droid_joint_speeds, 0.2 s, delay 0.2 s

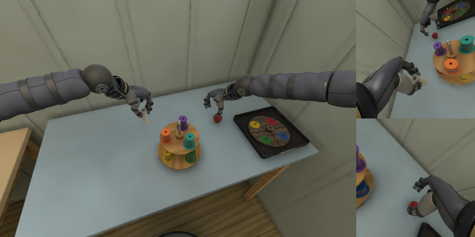R joints 98 35 -123 82 88 -27 22, 646 -160 114, -1 1 -100, 86 51 0, 54, tips 14 12 125, 24 81 125, 6 81 125, -10 40 66, -21 39 60. L joints 88 49 -91 108 72 -54 26, 548 129 201, 0 1 -100, -78 62 0, 16, tips 15 -30 124, 23 -60 125, 6 -61 125, -10 -42 56, -22 -41 51. Torso joints 720. Base. Head 0 48. Camera 129 0 630, 67 0 -74, 0 -100 0

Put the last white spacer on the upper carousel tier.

[-0.28, -0.04, 0.17, -0.34, 0.24, 0.03, -0.46, 0.44, 0.000, 0.000, 0.000, 0.000, 0.000, 0.000, 0.000, 0.000, 0.000, 0.000, 0.000, 0.000, 0.000, 0.000, 0.000, 0.28, -0.38, 0.10, 0.03, 0.29, -0.20, -0.01, 0.99, 0.000, 0.000, 0.000, 0.000, 0.000, 0.000, 0.000, 0.000, 0.000, 0.000, 0.000, 0.000, 0.000, 0.000, 0.000, -0.007, 0.000, 0.000, 0.00, 0.00, 0.00]
